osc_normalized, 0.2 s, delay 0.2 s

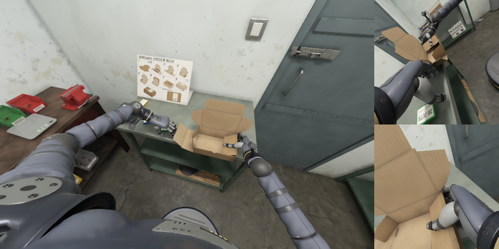R 556 -109 890, 40 77 -50, 89 -46 1, 80, tips 12 0 125, 20 97 125, 4 94 125, -12 95 121, -28 96 107. L 499 239 884, 1 -26 -97, -6 96 -26, 57, tips 15 -10 125, 21 -83 126, 5 -81 125, -12 -84 121, -28 -86 109. Base. Head 15 50. Camera 122 21 1473, 62 17 -77, 26 -97 0

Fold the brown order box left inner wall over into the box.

[0.000, 0.000, 0.000, 0.000, 0.000, 0.000, -0.61, 0.000, 0.000, 0.000, 0.002, -0.008, 0.001, 0.000, 0.000, 0.000, 0.000, 0.000, 0.000, 0.000, 0.000, 0.000, 0.016, -0.075, 0.061, -0.221, -0.011, -0.037, -0.25, 0.000, 0.000, 0.000, 0.000, 0.000, 0.000, 0.000, 0.000, 0.000, 0.000, 0.000, 0.000, 0.000, 0.000, 0.000, 0.000, 0.000, 0.000, 0.000, 0.000]
